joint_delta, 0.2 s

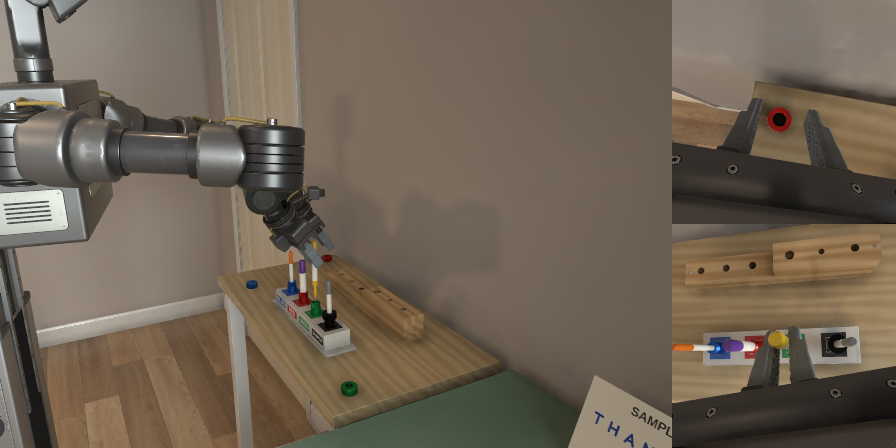R joints 87 20 -98 112 -69 -38 -25, 556 -68 168, 53 21 -82, 37 -93 0, 11. L joints 72 42 -96 79 -42 -33 -55, 684 366 54, 56 10 -82, 17 -99 0, 45. Torso joints 784. Base. Camera 326 -1184 582, 23 93 -28, 97 -25 -2

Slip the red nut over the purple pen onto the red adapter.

R482502494491517485480497 L488494495486519501490500 B500500500
